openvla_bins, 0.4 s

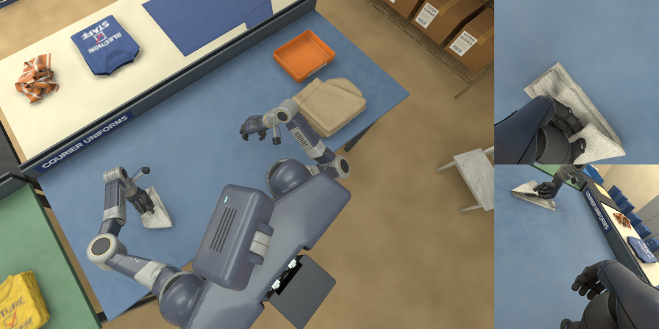R 28 -113 1146, 1 34 94, -100 -7 4, 44, tips 15 17 124, 21 76 125, 4 76 125, -13 77 122, -28 79 109. L -416 202 1181, 49 84 22, 27 10 -96, 3, tips 16 -41 122, 21 -59 125, 4 -58 124, -12 -55 122, -28 -56 109. Base. Camera 2016, -1 -33 -94

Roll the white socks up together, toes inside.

128 128 128 128 128 128 117 128 128 128 128 128 128 128 128 128 128 128 128 128 128 128 126 126 129 139 121 132 0 128 128 129 128 127 129 128 128 128 128 128 128 128 128 128 128 128 128
